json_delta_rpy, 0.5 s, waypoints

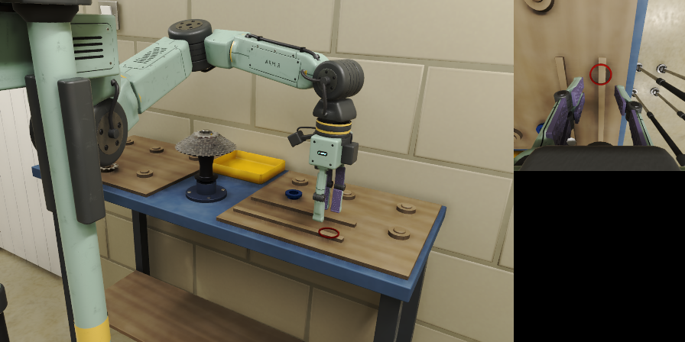R 523 -309 70, -1 1 -100, -100 -1 1, 47. Base. Camera -208 -580 424, 81 47 -35, 51 -86 3

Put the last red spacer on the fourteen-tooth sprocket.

{"arm": {"position": {"x": -1.8, "y": -13.7, "z": -15.7}, "rotation": {"roll": -0.5, "pitch": -0.2, "yaw": 0.0}}, "base": {"forward": 0.4, "left": 0.2, "turn_left": 0.0}}
